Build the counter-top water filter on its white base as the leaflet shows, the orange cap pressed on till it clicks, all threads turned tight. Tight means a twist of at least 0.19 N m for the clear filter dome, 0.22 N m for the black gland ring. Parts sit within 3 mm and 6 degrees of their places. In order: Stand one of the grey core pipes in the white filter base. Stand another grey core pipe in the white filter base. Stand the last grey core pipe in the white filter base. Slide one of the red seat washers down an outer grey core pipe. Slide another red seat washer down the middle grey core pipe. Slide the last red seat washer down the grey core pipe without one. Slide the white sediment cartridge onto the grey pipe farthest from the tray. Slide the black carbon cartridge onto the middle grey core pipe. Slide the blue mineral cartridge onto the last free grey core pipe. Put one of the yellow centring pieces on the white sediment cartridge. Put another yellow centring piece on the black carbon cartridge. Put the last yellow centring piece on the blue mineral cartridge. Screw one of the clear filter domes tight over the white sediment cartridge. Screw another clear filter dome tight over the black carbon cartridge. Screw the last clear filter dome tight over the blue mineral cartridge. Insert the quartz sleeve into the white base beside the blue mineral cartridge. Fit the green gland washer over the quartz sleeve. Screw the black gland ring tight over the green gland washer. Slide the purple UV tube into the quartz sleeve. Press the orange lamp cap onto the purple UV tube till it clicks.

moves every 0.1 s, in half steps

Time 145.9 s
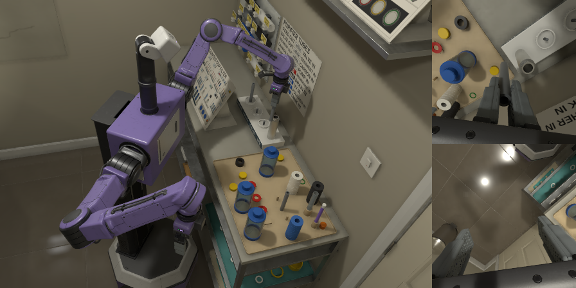C546 R492742390500600500533500594094e418726385 L582764583500600499547501588018e503684597

L485540647e494496498
L487552642502500501500e507508509
L487566637e523514507
L487574637e538518496
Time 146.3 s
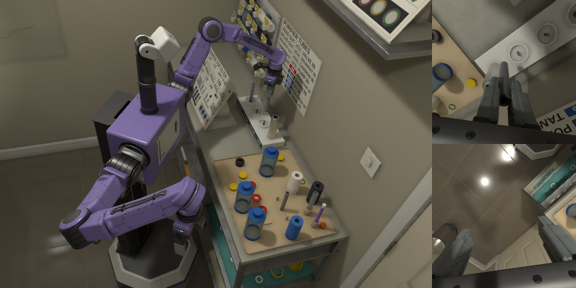C546 R492742389500600500533500594094e417726385 L579772608500600499547501588018e503684598

L487578635e550524490
L488576629e552534504
L489572615e542540524
L489568595e529542540
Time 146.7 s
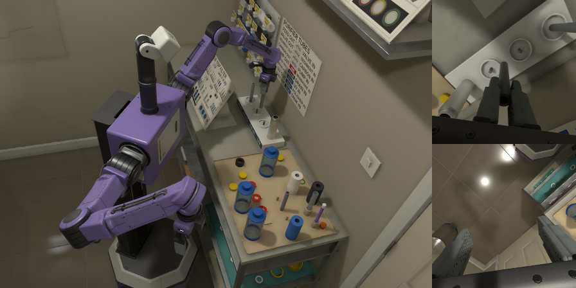C546 R492742389500600500533500594094e417726385 L577786631499600499547501588018e512690599

L491560568
L495548539
L497530518
hold
